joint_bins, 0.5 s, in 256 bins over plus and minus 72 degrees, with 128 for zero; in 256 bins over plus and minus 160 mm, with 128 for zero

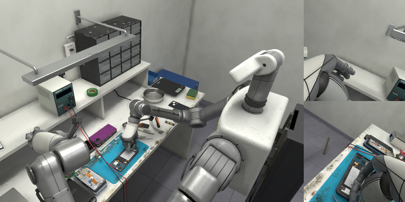R joints 35 14 -35 98 64 -88 -34, 537 31 9, -13 1 -99, -7 100 2, 0, tips 19 45 121, 21 55 122, 7 47 75, -11 43 66. L joints 12 63 28 114 -111 70 -111, 574 404 396, 52 -64 -57, -81 -59 -8, 104, tips 9 10 133, 25 -112 135, 7 -113 135, -11 -113 131. Torso joints 689. Camera -2 705 964, 44 -68 -59, -82 -57 5

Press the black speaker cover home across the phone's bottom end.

129 129 129 132 129 125 131 27 125 106 134 125 152 136 128 128 131 128 128 131 128 128 128 128 128 128 128 255 128 128 128 128 128 128 128 128 128 128 128 128 128
